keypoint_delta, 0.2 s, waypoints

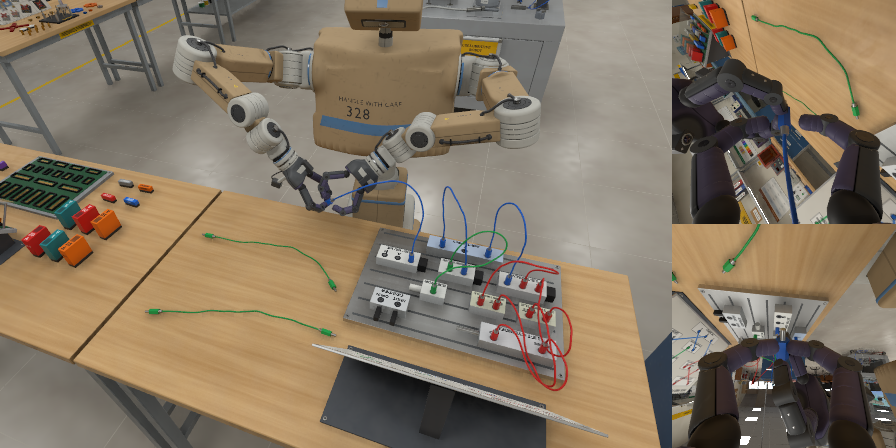R -47 688 819, 60 78 -17, 27 0 96, 6, tips 0 -13 129, 0 10 130. L -51 681 813, -79 55 -26, 60 79 -16, 30, tips 0 24 130, 0 -23 131. Base. Camera 871, -3 68 73, 100 4 0

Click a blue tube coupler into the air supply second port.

R500500500502500506499500494t500514492i500477481 L498502500498496500503503499i500499500 B500500500
